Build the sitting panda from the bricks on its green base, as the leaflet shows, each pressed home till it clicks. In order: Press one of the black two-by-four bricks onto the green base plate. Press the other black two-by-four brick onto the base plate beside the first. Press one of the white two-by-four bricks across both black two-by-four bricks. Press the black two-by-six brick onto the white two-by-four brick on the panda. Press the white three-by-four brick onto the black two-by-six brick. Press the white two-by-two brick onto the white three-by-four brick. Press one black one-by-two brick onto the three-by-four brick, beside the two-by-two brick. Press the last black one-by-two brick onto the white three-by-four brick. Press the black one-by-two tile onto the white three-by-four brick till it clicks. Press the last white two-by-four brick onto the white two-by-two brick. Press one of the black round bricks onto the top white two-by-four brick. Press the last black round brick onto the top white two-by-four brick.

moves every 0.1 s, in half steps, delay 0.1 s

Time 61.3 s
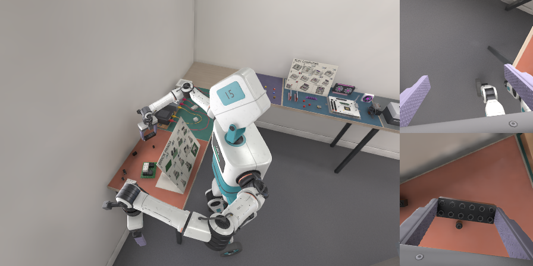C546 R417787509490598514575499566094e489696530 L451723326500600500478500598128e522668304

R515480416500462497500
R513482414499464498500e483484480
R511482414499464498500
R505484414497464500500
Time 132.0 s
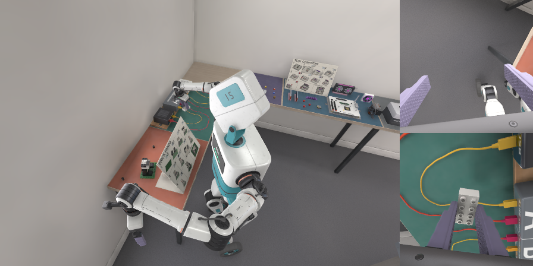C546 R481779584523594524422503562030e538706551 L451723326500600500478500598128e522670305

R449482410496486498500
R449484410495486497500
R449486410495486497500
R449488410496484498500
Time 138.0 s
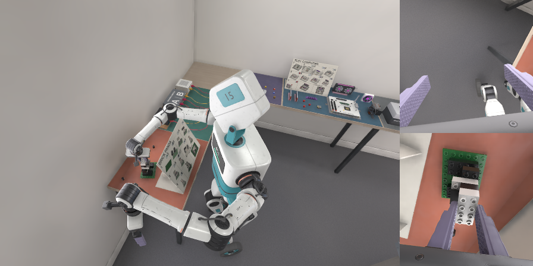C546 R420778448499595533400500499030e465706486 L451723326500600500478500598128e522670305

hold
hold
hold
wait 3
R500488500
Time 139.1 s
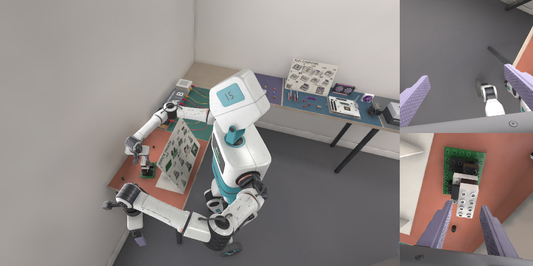C546 R420772448499595533400499499047e465703487 L451723326500600500478500598128e522670304

R503476531497506503488
R505502551493514504500
R506520569488524505500
R507534576487528506500
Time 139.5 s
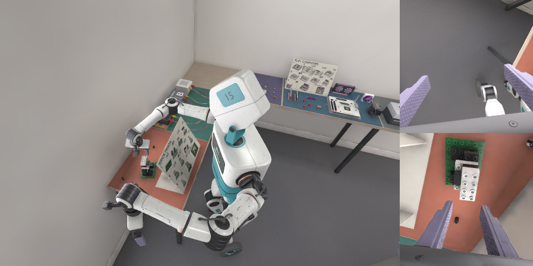C546 R421766454499595530400497504046e467700495 L451723326500600500478500598128e522670304

R507538576485530507500
R506540574484530506500
R507542573484530503500
R507546573484530503500
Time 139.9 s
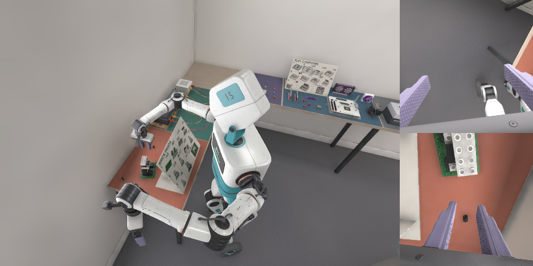C546 R422773469499598520403494524035e474705513 L451723326500600500478500598128e522670304

R507546573485530505500
R508546570487532503500
R506548566486530502500
R504548557487524500500
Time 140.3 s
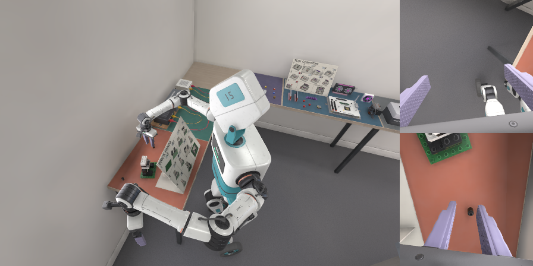C546 R424784487500600508413496550035e484709526 L451723326500600500478500598128e522670304

R504544547490518501500
R502532530496510501500
R502522514500504500500
R501512504
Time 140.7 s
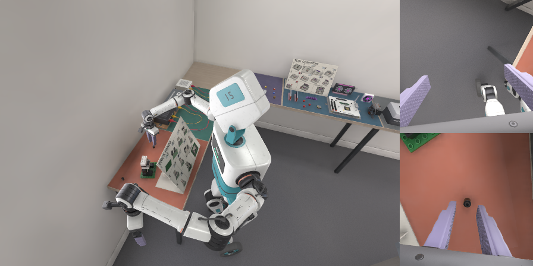C546 R425793498500600500421500562035e490712532 L451723326500600500478500598128e522670304

R500504500500500500500
R500500500
hold
R500502500
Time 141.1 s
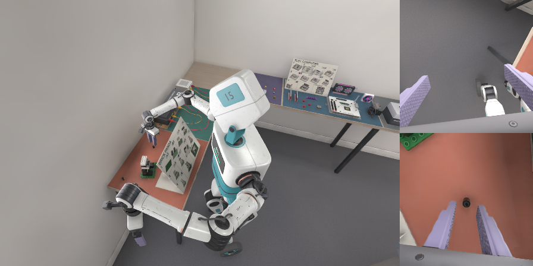C546 R425795498500600500422500562035e490712532 L451723326500600500478500598128e522670304

R499510498
R499520498
R500534500
R500542500500500500465e495506494
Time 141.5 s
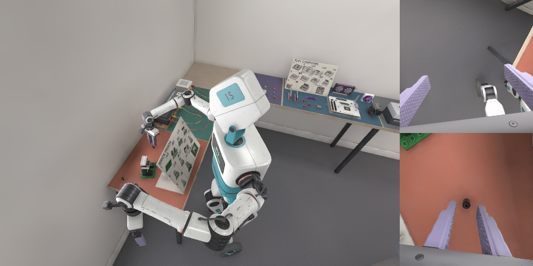C546 R425797498500600500422500562035e490713532 L451723326500600500478500598128e522670304

R498536501
R498522501
hold
R500504500
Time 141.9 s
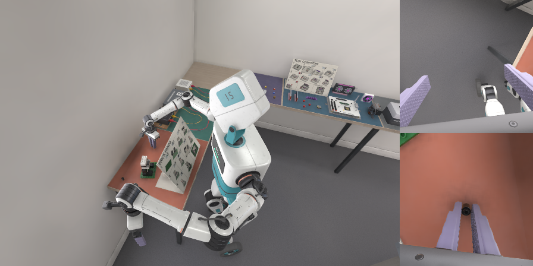C546 R425804498500600500422500562015e489715530 L451723326500600500478500598128e522670305

hold
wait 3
R500492500
R500476500
R500446500
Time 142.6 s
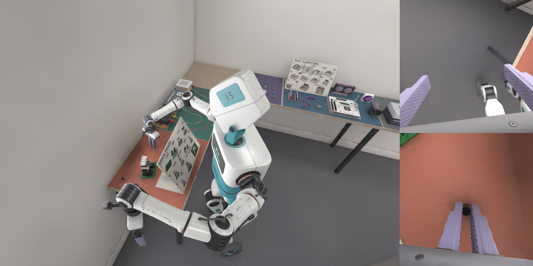C546 R425804498500600500422500562014e489714530 L451723326500600500478500598128e522670304

R500420497500502500500
R499408493500508500500
R498406483500512497500
R498410467500516497500
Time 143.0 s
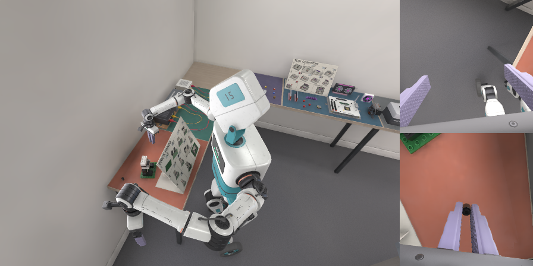C546 R425788497499600500423499564014e491710533 L451723326500600500478500598128e522670305

R498420449500518500500
R497434429500518500500
R495450417502518499500
R494466410502518499500e461482455
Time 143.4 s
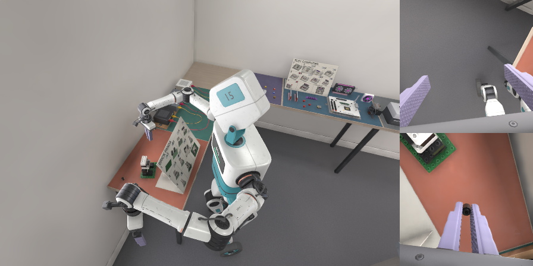C546 R424770487500600500432500574014e487705529 L451723326500600500478500598128e522670305

R496476406500518500500e461480452
R496486403498518501500e459492446
R495498409498516501500e463498445
R495516427500512500500e472506455
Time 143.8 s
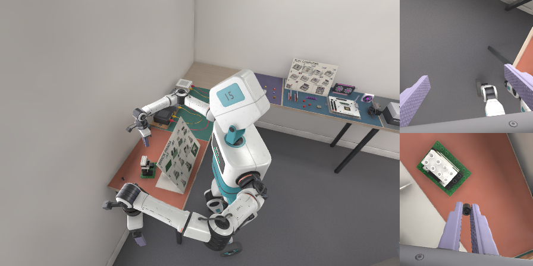C546 R423764469500600501442499581014e477702517 L451723326500600500478500598128e522669304

R495524449500508500500e480510464
R498526473
R501524492
R500512497498500501500
